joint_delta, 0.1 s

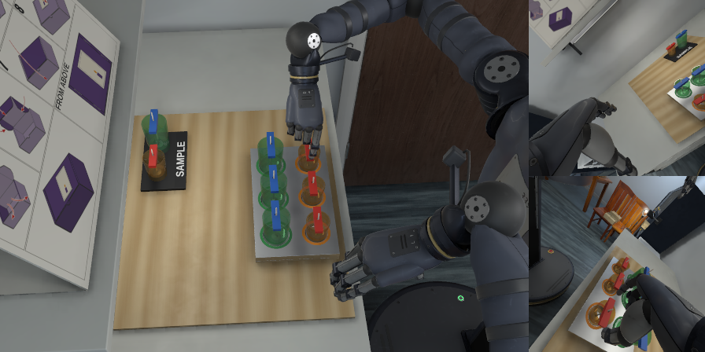R joints 61 77 -59 110 116 -74 -60, 420 -298 119, 0 0 -100, 5 100 0, 43, tips 15 7 124, 15 87 125, 7 44 65, -10 42 58, -22 42 52. L joints 116 49 -70 129 -87 100 -104, 395 143 344, 0 0 -100, -100 9 0, 96, tips 15 12 123, 21 -106 124, 4 -106 125, -13 -107 122, -28 -104 102. Torso joints 686. Camera 595 517 1140, -5 -58 -81, -100 10 0

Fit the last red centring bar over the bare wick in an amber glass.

R518497514498510472513501t500500500i500499500m500499507r500498504l501497505
